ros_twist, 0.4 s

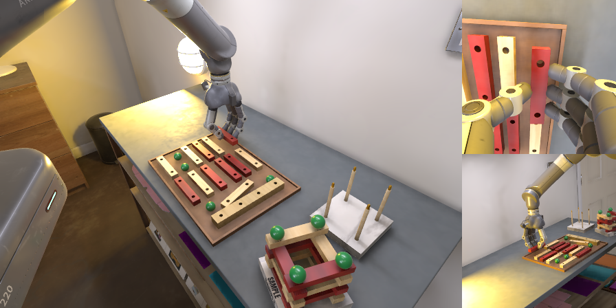R 469 559 59, 0 0 -100, 91 41 0, 17, tips 0 -21 175, 30 19 178, 0 19 178, -30 19 178. Base. Camera 366 -195 531, 12 79 -60, 98 -20 -6

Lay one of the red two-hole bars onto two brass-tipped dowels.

twist: {linear: {x: 0.088, y: -0.171, z: 0.101}, angular: {x: -0.04, y: 0.08, z: 0.02}}
gripper: {position: 0.002}
thumb: {thumb_x: 0.000, thumb_y: 0.000, thumb_z: 0.000}
index: {index_x: 0.000, index_y: 0.000, index_z: 0.000}
middle: {middle_x: 0.000, middle_y: 0.000, middle_z: 0.000}
ring: {ring_x: 0.000, ring_y: 0.000, ring_z: 0.000}
cmd_vel: {linear: {x: 0.000, y: 0.000}, angular: {z: 0.000}}
